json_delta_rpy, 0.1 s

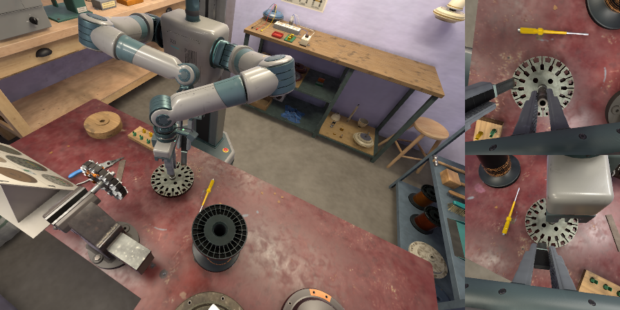R 513 276 128, 38 17 -91, 30 -95 -6, 25. L 610 292 101, 0 1 -100, 92 40 1, 18. Base. Camera 961 637 747, -62 -22 -75, -46 88 13

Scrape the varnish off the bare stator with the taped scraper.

{"right": {"position": {"x": 1.5, "y": 5.2, "z": -0.3}, "rotation": {"roll": -3.1, "pitch": -1.0, "yaw": -0.1}, "grip": 0.12}, "left": {"position": {"x": 0.1, "y": 0.9, "z": 0.5}, "rotation": {"roll": -0.1, "pitch": 0.1, "yaw": -0.3}, "grip": 0.00}}
